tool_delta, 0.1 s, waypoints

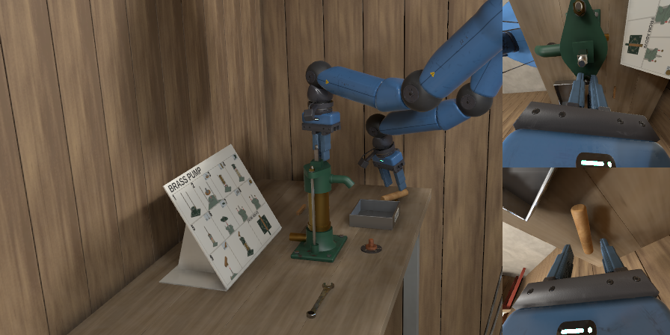R 435 650 1980, 29 94 19, -56 0 83, 52. L 168 458 1687, 0 100 0, -80 0 60, 12. Base. Camera 1497, -2 27 96, 100 6 0

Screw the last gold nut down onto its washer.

R500500499 L502499500500500506495 B500500500
